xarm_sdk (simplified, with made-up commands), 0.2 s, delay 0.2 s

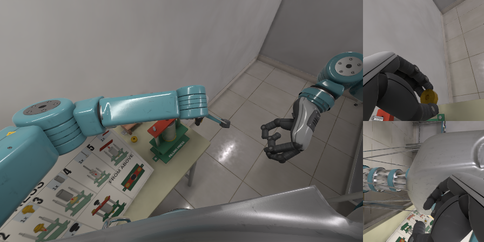R 255 -250 253, 19 63 -75, -94 34 5, 13, tips 17 27 106, 17 67 108, 6 43 74. L 423 -133 166, 0 0 -100, -92 40 0, 20, tips 15 -28 124, 24 -63 126, 6 -63 125. Base. Camera 111 -13 623, 56 -10 -82, -18 -98 0
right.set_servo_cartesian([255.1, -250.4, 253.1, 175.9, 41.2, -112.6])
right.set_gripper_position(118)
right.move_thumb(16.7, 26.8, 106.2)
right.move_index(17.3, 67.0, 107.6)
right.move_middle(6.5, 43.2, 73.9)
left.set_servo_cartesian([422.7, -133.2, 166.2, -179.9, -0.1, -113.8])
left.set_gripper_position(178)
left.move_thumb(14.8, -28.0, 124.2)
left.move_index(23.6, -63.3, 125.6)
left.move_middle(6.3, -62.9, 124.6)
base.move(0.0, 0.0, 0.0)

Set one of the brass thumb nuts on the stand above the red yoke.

right.set_servo_cartesian([255.1, -250.2, 253.0, 175.9, 41.2, -112.5])
right.set_gripper_position(120)
right.move_thumb(16.0, 26.9, 106.2)
right.move_index(17.2, 66.8, 107.6)
right.move_middle(6.5, 43.2, 74.1)
left.set_servo_cartesian([452.7, -79.4, 233.2, -180.1, -0.2, -112.6])
left.set_gripper_position(47)
left.move_thumb(16.2, -43.0, 120.3)
left.move_index(22.1, -53.7, 122.7)
left.move_middle(6.2, -57.3, 122.9)
base.move(0.0, -0.2, 0.0)
